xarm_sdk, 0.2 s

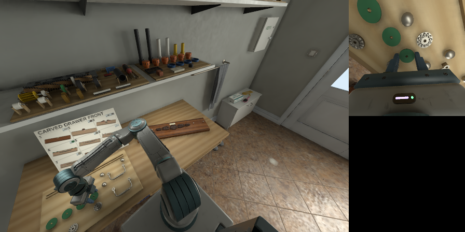R 411 297 28, 0 0 -100, 82 -58 0, 41. Base. Camera -14 94 762, 55 -50 -67, -67 -74 0
arm.set_servo_cartesian([410.8, 297.4, 28.0, -180.0, 0.3, 54.7])
arm.set_gripper_position(318)
base.move(0.0, 0.0, 0.0)

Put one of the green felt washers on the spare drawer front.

arm.set_servo_cartesian([410.8, 297.4, 27.8, -180.0, 0.3, 54.7])
arm.set_gripper_position(211)
